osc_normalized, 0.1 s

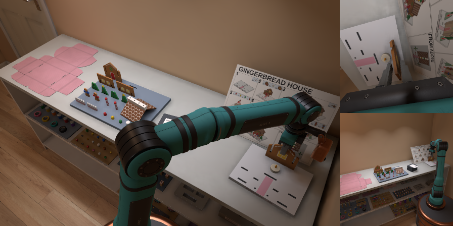R 464 -515 108, -1 0 -100, 91 -41 -1, 22. Camera -227 -277 959, 66 21 -72, 25 -97 -5

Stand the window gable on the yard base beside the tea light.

[0.000, 0.000, 0.000, 0.000, 0.000, 0.000, 0.60]
